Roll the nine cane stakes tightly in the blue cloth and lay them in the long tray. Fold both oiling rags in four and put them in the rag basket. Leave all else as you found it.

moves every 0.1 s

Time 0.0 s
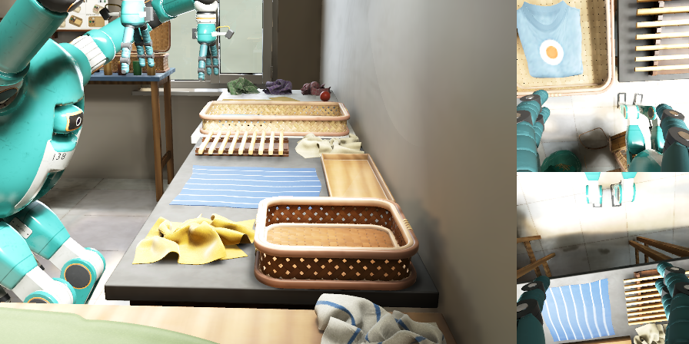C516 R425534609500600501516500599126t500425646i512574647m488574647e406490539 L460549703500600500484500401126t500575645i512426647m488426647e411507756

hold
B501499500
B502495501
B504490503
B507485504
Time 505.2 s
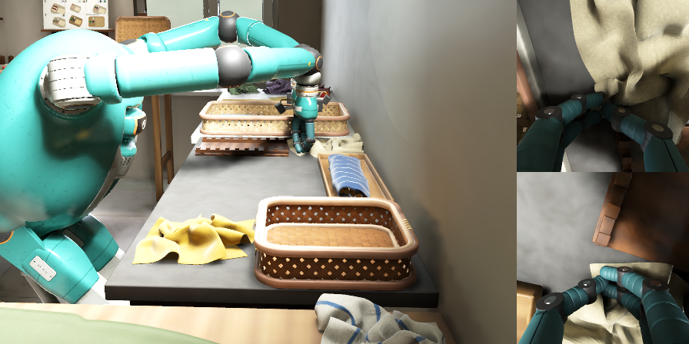C516 R529593636497600508468492594000t500498641i512505643m488504644e483531573 L530592670502600508476508403000t500506642i512492645m488492645e477515714

Rt500507497m500493498 L500500500
Lt500490496
Rt500508496i500493497
Rm500492496 Lm500510496
R500499500 L500499500
R500497500 L500496500t500490495
R500495500i500493498m500492497 L500494500i500511496
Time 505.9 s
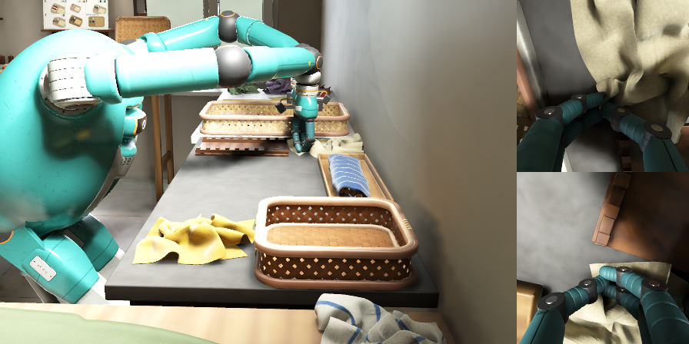C516 R529592636497600508468492594000t500498641i512504644m488504644e483531573 L530591670502600508476509403000t500506643i512492645m488492645e477515714

R500494500 L500493500m500511496
R500494500t500508496 L500492500
R500495500i500493497 L500492500t500489495i500511495
R500496500t500509496i500493497 L501494500
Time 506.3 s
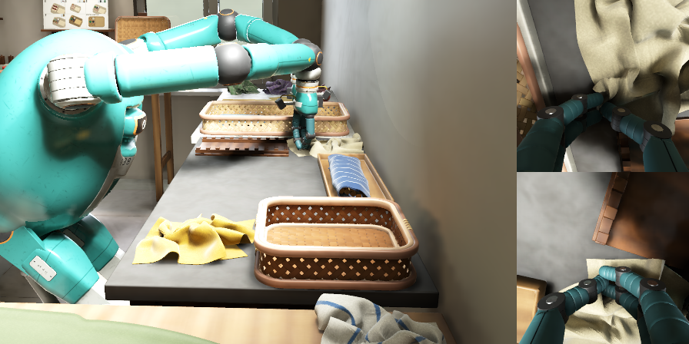C516 R529590636498600508468492594000t500498642i512504644m488503645e483530573 L530588670502600508476509403000t500506643i512492646m488492646e477514715

R500496500 L501495500m500511495
Ri500492496m500492496 L500497500
Rt500507497i500494497m500493497
Rt500501500i500498500m500498500
Rt500496502i500503501m500502501
hold
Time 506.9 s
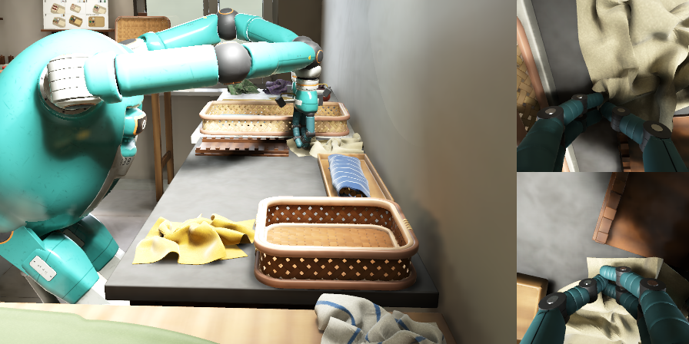C516 R529589636498600508468492594000t500497643i512505645m488505646e483529573 L531586670502600508476509403000t500506643i512492646m488492646e477513715

hold
Ri500500501
hold
R500500501499501500500t500498501i500501500m500501500
R500499501498502499500t500493501i500505500m500506500
R499499501497502499500t500492502i500506501m500507501
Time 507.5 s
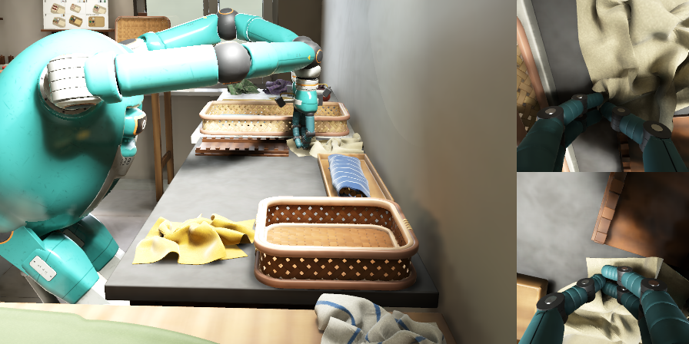C516 R529589636498600507470493595000t500493644i512507646m488507646e483529574 L531586670502600508476509403000t500506643i512492646m488492646e477513715

R499499501497502499500t500491501i500508501m500508501
R500499502497502499500m500506501
R500499502497502499500t500493500i500506500m500506500
R499500502497502499500
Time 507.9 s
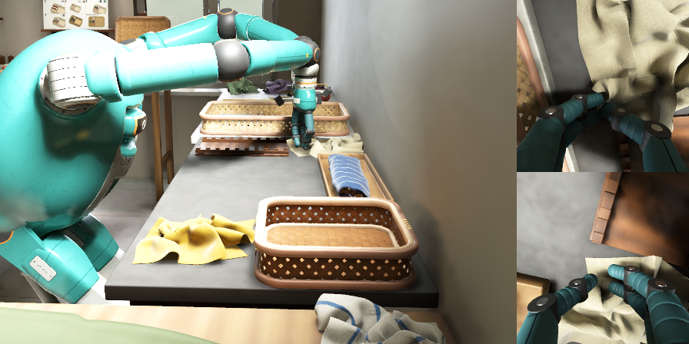C516 R529588636499600502472498596014t500484645i512515647m488515647e482528577 L531586670502600508476509403000t500506643i512492646m488492646e477513715

R499500501497502499500t500494500i500506500m500506500
R499499501497502499500i500504500
R500500502497502499500t500496500i500504500m500505500
R500502502497502499500
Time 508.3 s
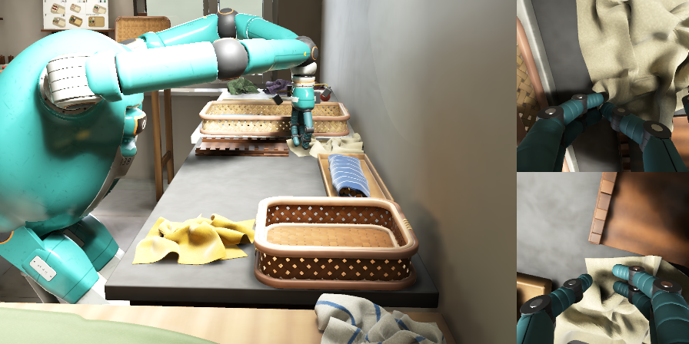C516 R529588637501600497475503597025t500478646i512520647m488520647e481528580 L531586670502600508476509403000t500506643i512492646m488492646e477513715

R499504501i500502500
R500505500
R500506499
R500507500
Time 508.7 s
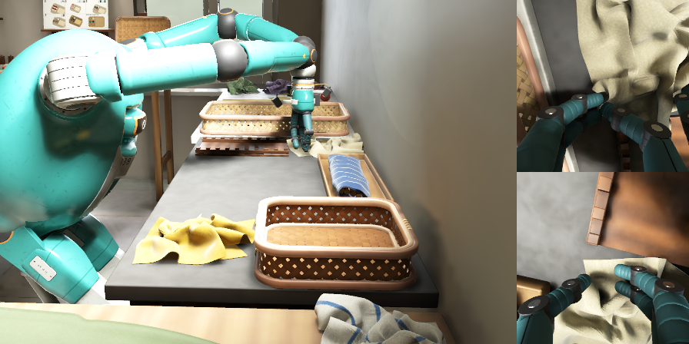C516 R528590637501600496476504597028t500477646i512522647m488522647e481529581 L531586670502600508476509403000t500506643i512492646m488492646e477513715

R500507500
R500506500
hold
R500502500
